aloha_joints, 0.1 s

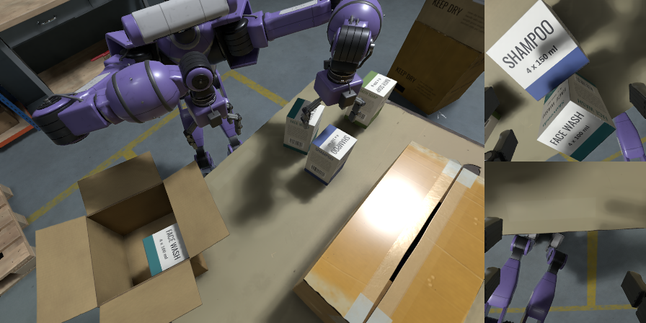R joints 132 60 -68 119 -68 96 -101, 453 -14 239, 0 -1 -100, 20 -98 0, 128. L joints 131 97 -78 105 109 -101 39, 540 321 261, 0 -1 -100, 0 -100 1, 128. Torso joints 332. Camera 941 -36 842, -52 10 -85, 32 94 -8
[2.281, 1.692, -1.354, 1.829, 1.909, -1.758, 0.681, 1.00, 2.312, 1.054, -1.192, 2.081, -1.190, 1.684, -1.758, 1.00, 0.332]

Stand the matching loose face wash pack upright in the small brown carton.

[2.249, 1.761, -1.351, 1.761, 1.880, -1.776, 0.539, 1.00, 2.342, 0.913, -1.209, 2.011, -1.210, 1.665, -1.774, 1.00, 0.332]
